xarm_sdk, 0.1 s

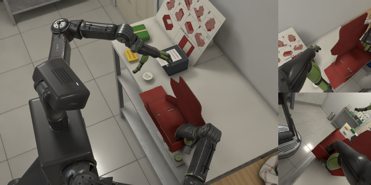R 479 -38 884, -1 0 -100, -40 92 0, 3, tips 16 38 123, 21 59 124, 3 54 122, -11 43 56, -22 42 51. L 456 272 1034, -3 -33 -95, -100 9 0, 96, tips 15 36 106, 21 -130 107, 4 -130 109, -13 -131 104, -31 -125 84. Base. Camera 89 -696 2244, 18 58 -80, 95 -32 -2
right.set_servo_cartesian([479.5, -38.4, 884.1, -180.0, -0.3, -156.3])
right.set_gripper_position(27)
right.move_thumb(16.2, 38.1, 123.3)
right.move_index(21.5, 58.8, 124.4)
right.move_middle(3.4, 53.6, 122.4)
right.move_ring(-10.6, 43.1, 55.5)
right.move_little(-22.3, 42.0, 50.8)
left.set_servo_cartesian([456.3, 271.8, 1034.2, -180.0, -19.0, -95.2])
left.set_gripper_position(850)
left.move_thumb(14.8, 36.1, 106.1)
left.move_index(21.3, -129.7, 107.3)
left.move_middle(3.9, -129.9, 108.6)
left.move_ring(-12.8, -130.8, 104.5)
left.move_little(-30.8, -124.6, 84.0)
base.move(0.0, 0.0, 0.0)

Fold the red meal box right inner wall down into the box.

right.set_servo_cartesian([479.4, -38.2, 884.0, -180.1, -0.3, -156.2])
right.set_gripper_position(0)
right.move_thumb(16.5, 71.2, 106.2)
right.move_index(20.4, 40.8, 116.7)
right.move_middle(4.7, 42.8, 116.5)
right.move_ring(-10.2, 42.9, 56.6)
right.move_little(-21.9, 42.1, 50.7)
left.set_servo_cartesian([465.9, 287.0, 991.0, -179.9, -21.4, -96.7])
left.move_thumb(14.8, 36.0, 106.9)
left.move_index(21.3, -129.9, 107.2)
left.move_middle(3.9, -129.2, 108.7)
left.move_ring(-12.7, -130.3, 104.9)
left.move_little(-30.9, -125.0, 83.4)
base.move(-0.2, 0.0, 0.0)
